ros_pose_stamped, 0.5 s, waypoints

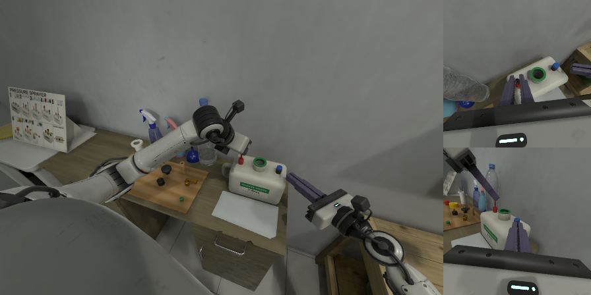R 568 65 159, 48 86 -17, 87 -49 0, 3. L 554 253 200, 65 -4 -76, -6 -100 0, 14. Base. Head 36 40. Camera 139 49 594, 62 44 -64, 58 -81 0
right_pose: {position: {x: 0.5678, y: 0.0649, z: 0.1595}, orientation: {x: -0.660, y: -0.386, z: -0.555, w: 0.326}}
right_gripper: {position: 0.0033}
left_pose: {position: {x: 0.5539, y: 0.2527, z: 0.1998}, orientation: {x: 0.937, y: -0.027, z: 0.347, w: 0.012}}
left_gripper: {position: 0.0138}
base: {forward: 0.0000, left: 0.0000, turn_left: 0.000}
head: {pan: 0.620, tilt: 0.699}

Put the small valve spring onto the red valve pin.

right_pose: {position: {x: 0.5678, y: 0.0649, z: 0.1595}, orientation: {x: -0.661, y: -0.386, z: -0.555, w: 0.325}}
right_gripper: {position: 0.0066}
left_pose: {position: {x: 0.5542, y: 0.2528, z: 0.1750}, orientation: {x: 0.937, y: -0.027, z: 0.348, w: 0.012}}
left_gripper: {position: 0.0000}
head: {pan: 0.618, tilt: 0.699}
